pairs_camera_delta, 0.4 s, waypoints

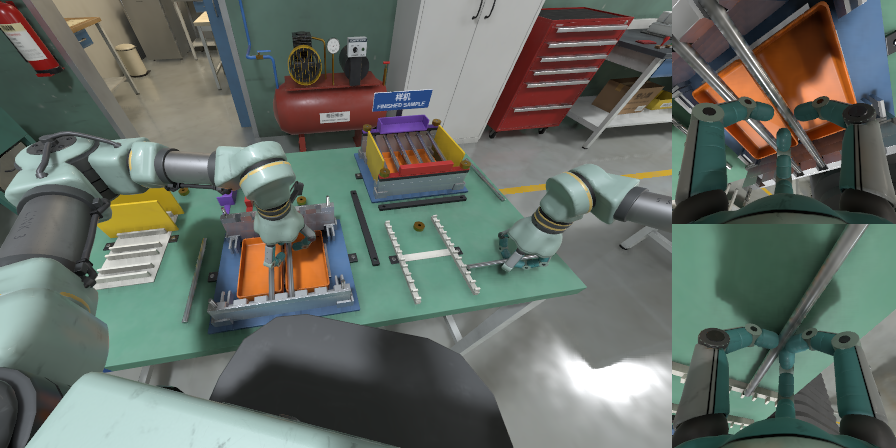R 429 99 613, 1 66 75, 15 74 -66, 6, tips 0 -15 131, 6 7 130, -6 7 130. L -113 59 564, -2 58 81, 99 -12 11, 26, tips 0 21 133, 18 -10 133, -18 -11 132. Base. Camera 1334, 0 -66 -75

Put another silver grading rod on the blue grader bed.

R: position x=-80 y=-46 z=-52 rotation rx=+1.3 ry=+9.1 rz=+11.3 grip=-6 thumb thumb_x=+0 thumb_y=+11 thumb_z=-6 index index_x=-11 index_y=-10 index_z=-10 middle middle_x=+11 middle_y=-10 middle_z=-10 | L: position x=-30 y=-94 z=+29 rotation rx=+0.1 ry=+0.0 rz=-0.2 grip=+4 thumb thumb_x=+0 thumb_y=+2 thumb_z=+0 index index_x=+2 index_y=-2 index_z=+0 middle middle_x=-1 middle_y=-1 middle_z=+0 | base forward=+0 left=+0 turn_left=+0.0
